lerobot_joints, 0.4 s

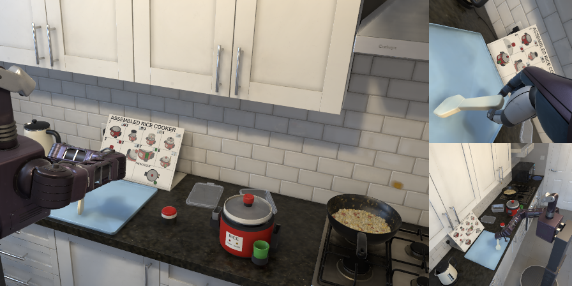R joints 75 -14 -98 84 31 -81 64, 449 236 178, 23 -18 -95, 81 59 8, 10, tips 14 23 105, 13 55 106, 6 36 56, -8 34 50, -18 34 46. Torso joints 856. Base. Camera -451 -1000 991, 76 52 -40, 58 -81 5
{"j1.pos": 74.5, "j2.pos": -14.2, "j3.pos": -97.8, "j4.pos": 83.7, "j5.pos": 30.5, "j6.pos": -80.9, "j7.pos": 64.5, "grip.pos": 12, "thumb_x.pos": 13.7, "thumb_y.pos": 23.3, "thumb_z.pos": 104.7, "index_x.pos": 12.5, "index_y.pos": 54.6, "index_z.pos": 105.6, "middle_x.pos": 5.7, "middle_y.pos": 36.4, "middle_z.pos": 56.3, "ring_x.pos": -8.1, "ring_y.pos": 34.5, "ring_z.pos": 50.1, "little_x.pos": -17.7, "little_y.pos": 33.5, "little_z.pos": 45.7, "t1.pos": 855.6, "forward.pos": 0.0, "left.pos": 0.0, "turn_left.pos": 0.0}

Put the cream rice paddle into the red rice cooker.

{"j1.pos": 80.2, "j2.pos": -14.8, "j3.pos": -99.6, "j4.pos": 86.0, "j5.pos": 34.3, "j6.pos": -81.0, "j7.pos": 56.6, "grip.pos": 0, "thumb_x.pos": 13.8, "thumb_y.pos": 28.6, "thumb_z.pos": 103.6, "index_x.pos": 13.1, "index_y.pos": 49.4, "index_z.pos": 104.4, "middle_x.pos": 5.7, "middle_y.pos": 36.5, "middle_z.pos": 57.2, "ring_x.pos": -8.1, "ring_y.pos": 34.5, "ring_z.pos": 50.0, "little_x.pos": -17.3, "little_y.pos": 33.3, "little_z.pos": 46.1, "t1.pos": 854.7, "forward.pos": -0.1, "left.pos": -0.1, "turn_left.pos": 0.0}
